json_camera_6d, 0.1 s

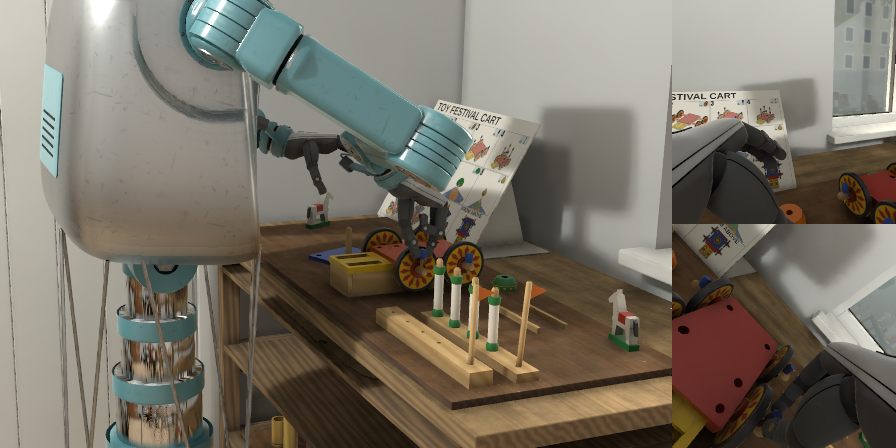R 146 43 1785, 2 98 17, 92 -9 37, 1, tips 15 34 124, 16 57 126, 7 45 63. L 17 -90 2054, 51 77 -39, -86 41 -31, 89, tips 15 5 124, 21 -98 125, 4 -99 125. Base. Camera 1307, 2 -97 -23
{"right": {"position": [0.146, 0.043, 1.785], "rotation": [-0.383, -0.149, 0.912, 0.923, -0.088, 0.373], "gripper": 0.001, "thumb": [0.015, 0.034, 0.124], "index": [0.016, 0.057, 0.126], "middle": [0.007, 0.045, 0.063]}, "left": {"position": [0.017, -0.090, 2.054], "rotation": [0.080, -0.493, -0.867, -0.858, 0.409, -0.311], "gripper": 0.089, "thumb": [0.015, 0.005, 0.124], "index": [0.021, -0.098, 0.125], "middle": [0.004, -0.099, 0.125]}, "base": [0.000, 0.000, 0.000]}

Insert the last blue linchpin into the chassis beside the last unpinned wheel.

{"right": {"position": [0.146, 0.047, 1.787], "rotation": [-0.383, -0.150, 0.911, 0.923, -0.089, 0.373], "gripper": 0.000, "thumb": [0.017, 0.048, 0.120], "index": [0.018, 0.044, 0.121], "middle": [0.007, 0.045, 0.063]}, "left": {"position": [0.017, -0.090, 2.054], "rotation": [0.080, -0.493, -0.867, -0.858, 0.409, -0.311], "gripper": 0.089, "thumb": [0.016, 0.005, 0.124], "index": [0.021, -0.099, 0.125], "middle": [0.004, -0.099, 0.126]}, "base": [0.000, 0.000, 0.000]}
